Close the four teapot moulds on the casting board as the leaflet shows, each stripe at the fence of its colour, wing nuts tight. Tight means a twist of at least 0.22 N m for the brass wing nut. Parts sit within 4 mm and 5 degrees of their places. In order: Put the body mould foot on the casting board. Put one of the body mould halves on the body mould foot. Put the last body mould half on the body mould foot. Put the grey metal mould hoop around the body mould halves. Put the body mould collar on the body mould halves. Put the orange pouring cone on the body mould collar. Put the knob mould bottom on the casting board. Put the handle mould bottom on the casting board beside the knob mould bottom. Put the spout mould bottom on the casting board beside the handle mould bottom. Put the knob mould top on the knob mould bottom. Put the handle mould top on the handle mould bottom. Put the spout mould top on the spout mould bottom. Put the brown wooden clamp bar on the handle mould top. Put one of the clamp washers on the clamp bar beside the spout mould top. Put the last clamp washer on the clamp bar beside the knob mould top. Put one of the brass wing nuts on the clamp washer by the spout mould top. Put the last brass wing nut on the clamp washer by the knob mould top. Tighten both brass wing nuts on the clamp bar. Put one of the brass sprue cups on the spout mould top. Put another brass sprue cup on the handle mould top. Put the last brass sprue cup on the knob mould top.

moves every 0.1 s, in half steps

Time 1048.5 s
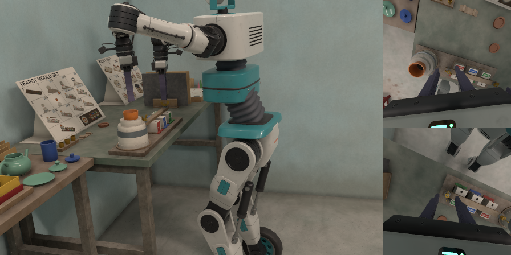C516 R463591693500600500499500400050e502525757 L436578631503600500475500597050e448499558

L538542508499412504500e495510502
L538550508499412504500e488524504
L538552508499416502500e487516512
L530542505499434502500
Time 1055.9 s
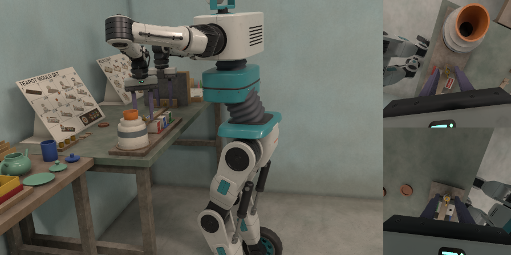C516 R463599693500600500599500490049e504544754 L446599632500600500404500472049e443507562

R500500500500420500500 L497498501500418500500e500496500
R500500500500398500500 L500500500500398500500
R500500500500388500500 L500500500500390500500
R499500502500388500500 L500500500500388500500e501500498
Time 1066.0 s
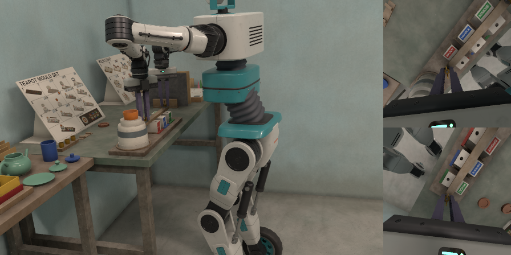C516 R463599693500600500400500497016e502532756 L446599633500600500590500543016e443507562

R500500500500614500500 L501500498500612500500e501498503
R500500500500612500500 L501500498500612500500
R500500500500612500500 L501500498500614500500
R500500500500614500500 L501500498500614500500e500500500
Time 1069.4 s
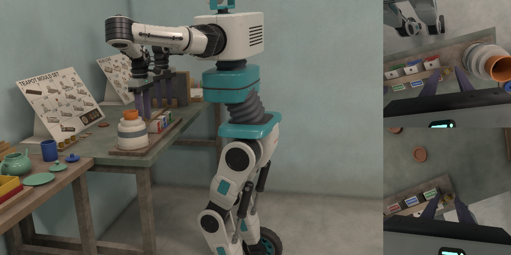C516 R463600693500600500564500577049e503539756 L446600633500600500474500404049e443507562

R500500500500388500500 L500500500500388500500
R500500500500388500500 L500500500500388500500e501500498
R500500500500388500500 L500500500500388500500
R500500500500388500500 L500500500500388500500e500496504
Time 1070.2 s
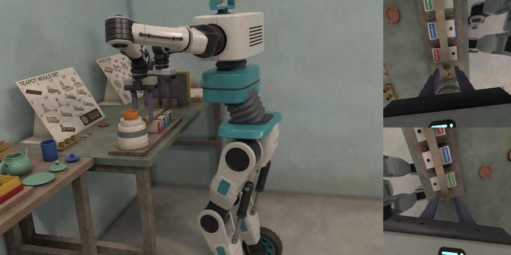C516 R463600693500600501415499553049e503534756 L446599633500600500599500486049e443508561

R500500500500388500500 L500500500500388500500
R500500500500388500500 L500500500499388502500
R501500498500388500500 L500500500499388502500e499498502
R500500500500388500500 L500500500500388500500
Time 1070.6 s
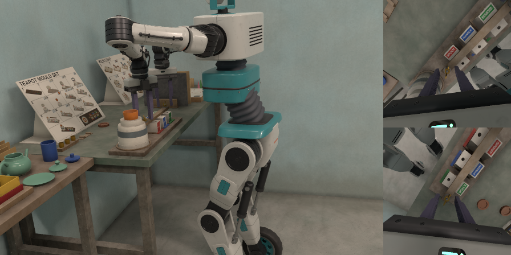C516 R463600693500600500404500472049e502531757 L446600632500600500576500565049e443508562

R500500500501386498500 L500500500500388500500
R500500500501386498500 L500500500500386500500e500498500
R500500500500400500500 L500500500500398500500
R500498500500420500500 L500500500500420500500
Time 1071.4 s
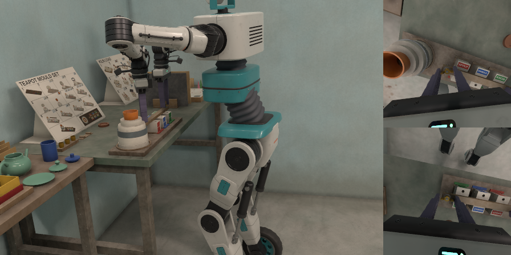C516 R463600693500600500478500402040e502529757 L446600633500600500480500598039e443508561

R500500500500502500460 L500500500500502500490
L500500500500502500490
R500500500500514500500 L500500500500514500490
R500500500500538500500 L500500500500538500500
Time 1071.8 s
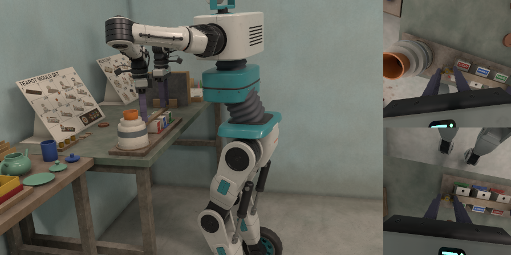C516 R463600693500600500474500404038e502529757 L446600633500600500484500599039e443508561

R500500500500568500500 L500500500500568500500e500496500
R500500500500594500500 L500500500500594500500
R500500500500606500500 L500500500500608500500e500498500
R500500500500612500500 L501500498500612500500
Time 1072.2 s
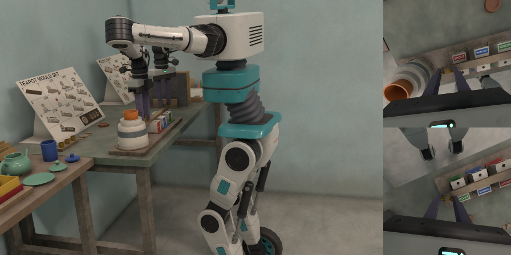C516 R463600693500600500421500439038e502530757 L446600633500600500547500588039e443508561

R500500500500612500500 L501500498500612500500e501498498
R500500500500612500500 L501500498500612500500
R500500500500614500500 L501500498500612500500e500496504
R500500500500614500500 L501500498500612500500
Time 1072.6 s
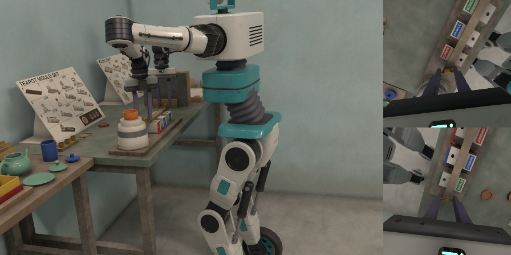C516 R463600693500600500402500519038e503533757 L446600633500600500597500523039e443508562

R500500500500612500500 L501500498500614500500
R500500500500612500500 L501500498500614500500e500498500
R500500500500612500500 L501500498500612500500
R500500500500612500500 L499500497500612500500
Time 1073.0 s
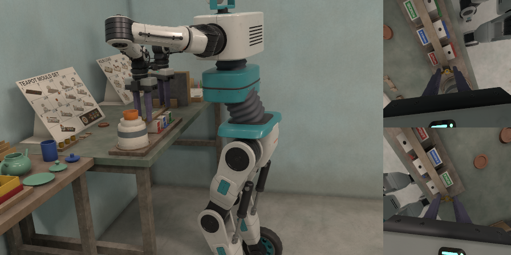C516 R463600693500600500449500586038e503535756 L446600633500600500582500442039e443508562

R500500500500614500500 L499500497500612500500e501498503
R500500500500614500500 L498500499500612500500
R500500500500612500500 L498500499500614500500
R500500500500612500500 L498500499500614500500e500496500
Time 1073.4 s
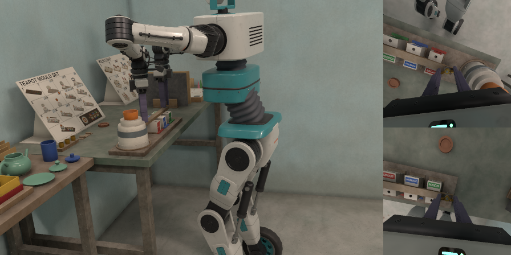C516 R463600693500600500531500595038e503538756 L446600633500600500511500401039e443508562

R500500500500612500500 L498500499500612500500
R500500500500612500500 L498500499500612500500
R500500500500614500500 L498500499500612500500e500498500
R500500500500614500500 L498500499500614500500
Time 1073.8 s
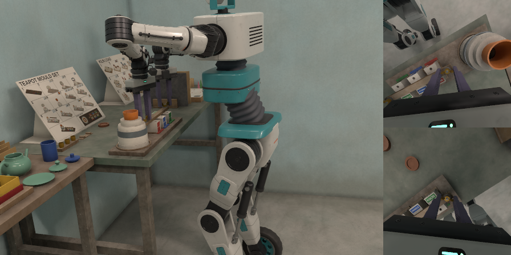C516 R463600693500600500592500540038e504541755 L446600633500600500433500426039e443507562

R500500500500600500500 L500500500500602500500
R500500500500580500500 L500500500502580501500e501496503
R500500500500554500500 L500500500502552501500
R500500500500524500500 L500500500500524500500
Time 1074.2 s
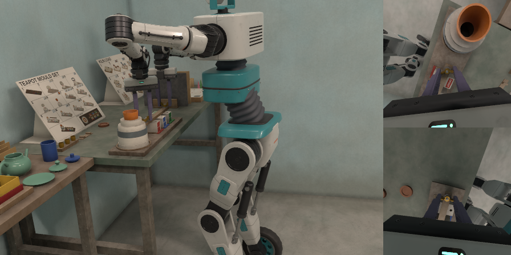C516 R463600693500600500598500480038e504544754 L446600633500600500403500478039e443507562

hold
hold
R500500500500500500510 L500500500500500500510
hold
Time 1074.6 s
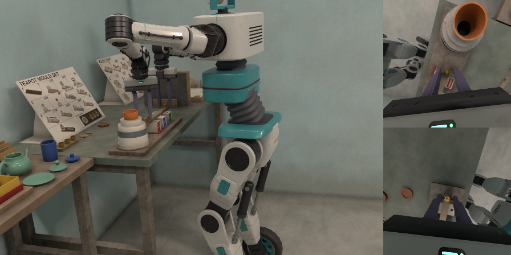C516 R463600693500600500597500478039e504544754 L446600633500600500402500481039e443507562

hold
hold
hold
hold
R500500500500496500500 L500500500500496500500
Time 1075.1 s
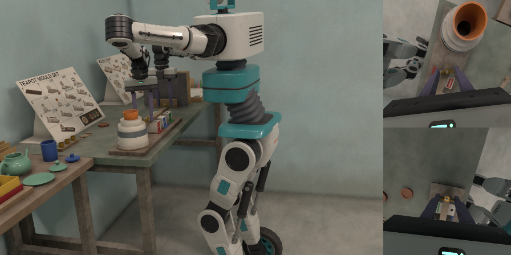C516 R463600693500600500597500478048e504544754 L446600633500600500402500481049e443507562

R500500500500474500500 L500500500500474500500
R500500500500446500500 L500500500500448500500
R500500500500418500500 L500500500500420500500
R500500500500398500500 L500500500500398500500e500498500
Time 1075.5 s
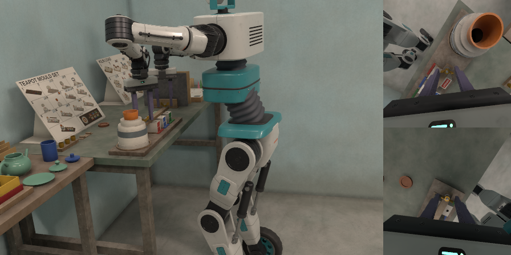C516 R463600693500600500599500515048e504542755 L446600632500600500416500446049e443508562

R500500500500390500500 L500500500500388500500
R500500500500388500500 L500500500500388500500
R500500500500388500500 L500500500500388500500e500500500
R500500500500388500500 L500500500500388500500
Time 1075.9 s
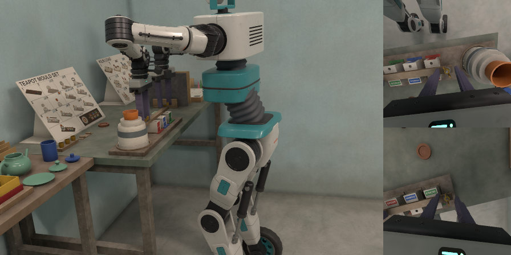C516 R463600693500600500555500584048e503539756 L446600632500600500484500401049e443507562

R500500500500388500500 L500500500500386500500
R500500500500388500500 L500500500500386500500e501500498
R500500500500388500500 L500500500500388500500
R500498500500386500500 L499500502500388500500e500496500
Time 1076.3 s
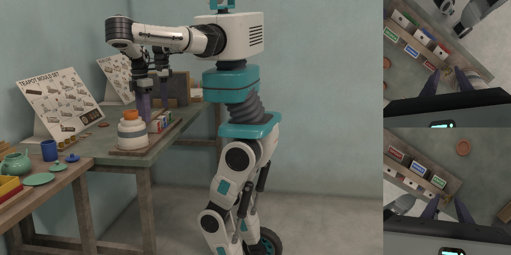C516 R463600693500600500474500597048e503536756 L446600632500600500563500423049e443508562

R500500500500386500500 L500500500500388500500
R500500500500388500500 L500500500500388500500
R500500500500388500500 L500500500500388500500e501500498
R500500500501388498500 L500500500499388502500
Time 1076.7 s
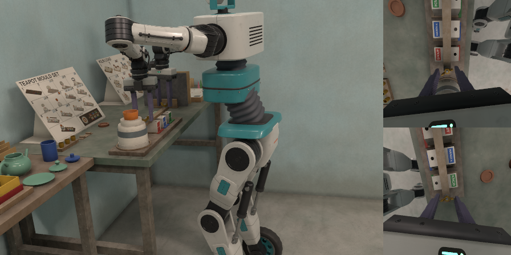C516 R463600693499600500410499544048e503533757 L446600632501600500600499496049e443508562

R500500500501388498500 L500500500499388502500
R498500499500388500500 L500500500500386500500e501500498
R500500500500388500500 L500500500500386500500
R502500501500386500500 L500500500500388500500
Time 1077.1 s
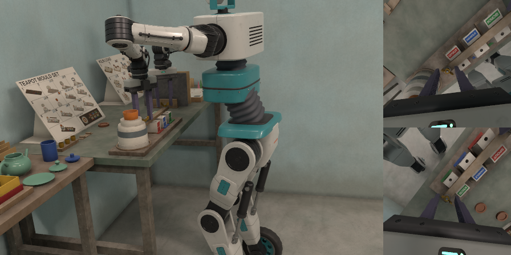C516 R463600693500600501408500462048e502531756 L446600633500600500568500573049e443508562

R500500500500386500500 L500500500500388500500e501500498
R500500500500392500500 L500500500500390500500
R500498500501410498500 L500500500499408502500
R500500500501432498460 L500500500499432502460e499496502
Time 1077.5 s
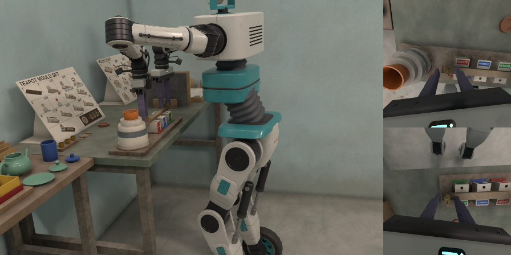C516 R463600693500600500462500408048e502529757 L446600632500600500497500600049e443508561

R500500500500462500460 L500500500500464500460
R500500500500488500460 L500500500500488500460
R500500500500498500464
L500500500500500500464
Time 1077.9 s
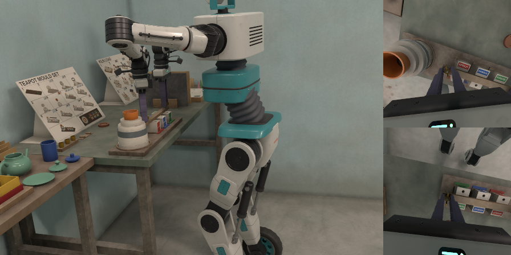C516 R463600693500600500478500402016e502529757 L446600633500600500480500598017e443508562

hold
R500500500500506500500 L500500500500506500500
R500500500500526500500 L500500500500526500500
R500500500500552500500 L500500500500552500500
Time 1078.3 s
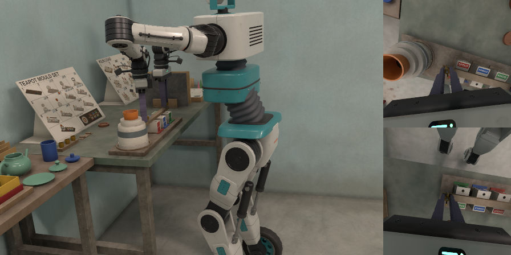C516 R463600693500600500470500405016e502529757 L446600633500600500488500599016e443508562

R500500500500582500500 L500500500500582500500
R500500500500602500500 L501500498500602500500e501496503
R500500500500610500500 L501500498500610500500
R500500500500612500500 L501500498500614500500
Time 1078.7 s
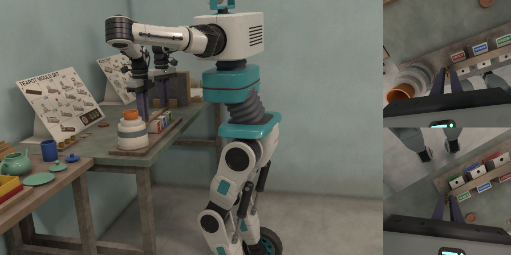C516 R463600693500600500415500447016e502531757 L446600633500600500556500583016e443508561

R500500500500614500500 L501500498498614499500e499498504
R500500500500614500500 L501500498498612499500
R500500500500612500500 L501500498500612500500
R500500500500612500500 L501500498500614500500e501498498
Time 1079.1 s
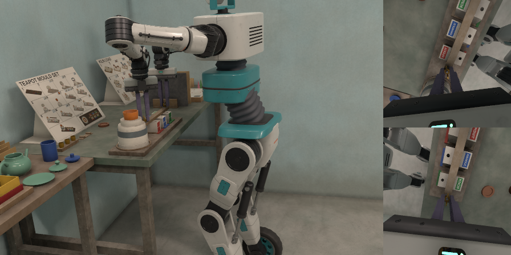C516 R463600693500600500404500528016e503533757 L446600633500600500599500513016e443508561

R500500500500614500500 L501500498500614500500
R500500500500614500500 L499500497498612499500e499494502
R500500500500612500500 L499500497498612499500
R500500500500612500500 L499500497500614500500
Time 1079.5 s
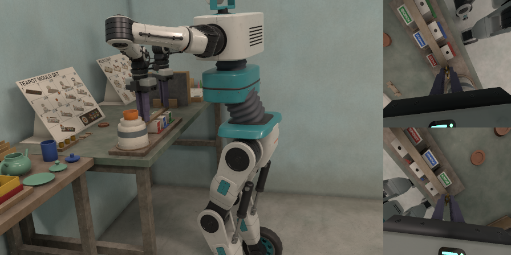C516 R463600693500600500458500591016e503535756 L446600633500600500575500434016e443508562

R500500500500612500500 L499500497500614500500e500496504
R500500500500612500500 L498500499499612502500
R500500500500614500500 L498500499499612502500
R500500500500614500500 L498500499500614500500e499498502
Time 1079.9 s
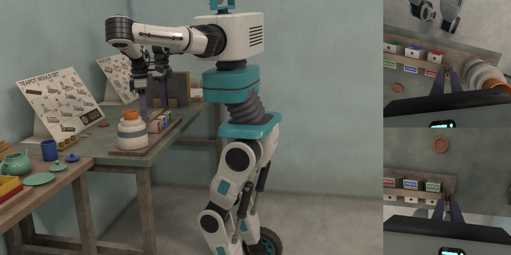C516 R463600693500600500541500591016e503538756 L446600633500600500500500400016e443508562

R500500500500612500500 L498500499500614500500
R500500500500612500500 L498500499499612502500
R500500500500612500500 L498500499499612502500e499498502
R500500500500610500500 L498500499500610500500
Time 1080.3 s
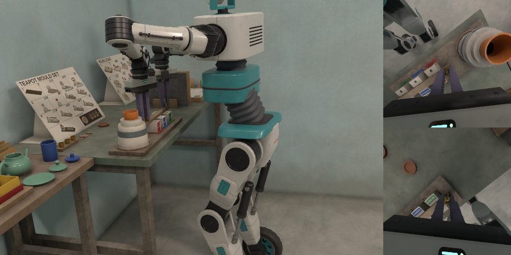C516 R463600693500600500595500530016e504541755 L446600632500600500425500434016e443507562

R500500500500592500500 L498500499500592500500
R500500500500568500500 L500500500500568500500e499496502
R500500500500538500500 L500500500500538500500
hold
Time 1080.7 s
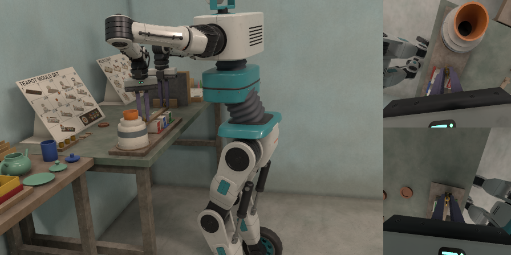C516 R463600693500600500598500479016e504544755 L446600632500600500402500481016e443507562

L500500500500502500500
hold
R500500500500500500533 L500500500500500500533
hold
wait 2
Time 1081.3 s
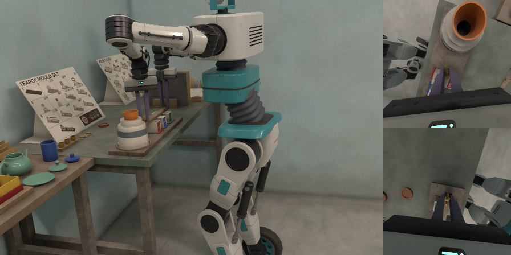C516 R463600693500600500598500478022e504544755 L446600632500600500402500481024e443507562

hold
hold
R500500500500496500500 L500500500500496500500
R500500500500476500500 L500500500500476500500
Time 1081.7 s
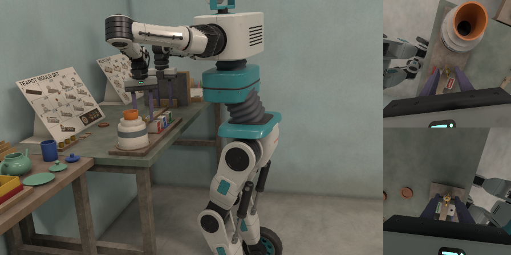C516 R463600693500600500598500481049e504543755 L446600632500600500402500478049e443507562

R500500500500452500500 L500500500500452500500
R500500500500426500500 L500500500500426500500
R500500500500408500500 L500500500500408500500e501500498
R500500500500400500500 L500500500500400500500
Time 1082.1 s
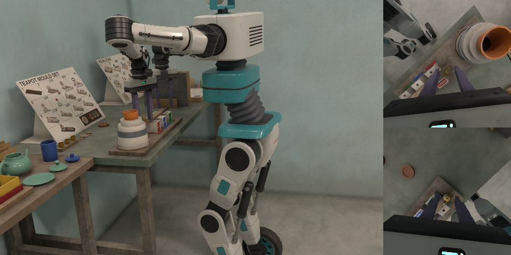C516 R463600693500600500592500539049e504541755 L446600632500600500431500428049e443508562

R500500500500398500500 L499500502500398500500e499496502
R500500500500396500500 L500500500500396500500
R500500500500396500500 L500500500500396500500
R500500500500398500500 L500500500500398500500e501502498
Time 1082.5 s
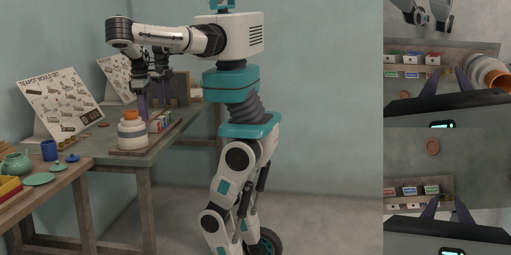C516 R463600693500600500538500592049e503538756 L446600632500600500502500400049e443508562

R500500500500398500500 L500500500500398500500
R500500500500398500500 L500500500500396500500e500498504
R500498500500398500500 L500500500500396500500
R500500500500396500500 L500500500500398500500
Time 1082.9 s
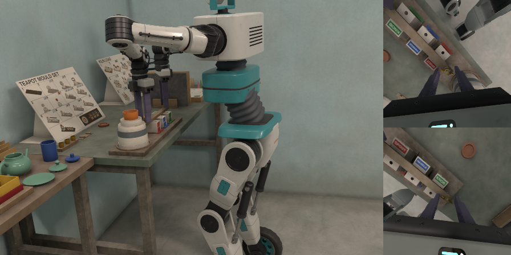C516 R463600693500600501463499593049e503535756 L446600632500600500571500430049e443507562

R500500500500396500500 L500500500500398500500e500500500
R500500500500398500500 L500500500500398500500
R500500500498402499500 L500500500500400500500
R500500500500416500500 L500500500500416500500
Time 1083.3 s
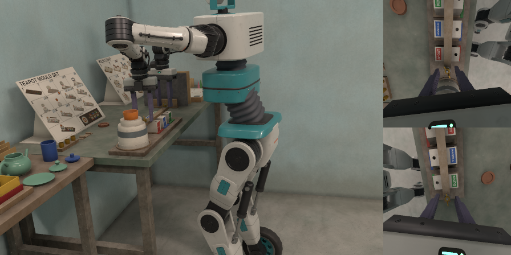C516 R463600693500600500410500543049e503533757 L446600632500600500600500497049e443508561

R500500500500438500460 L500500500500438500460e500498500
R500500500500466500460 L500500500500466500460
R500500500500488500460 L500500500500490500460
R498500499500498500460
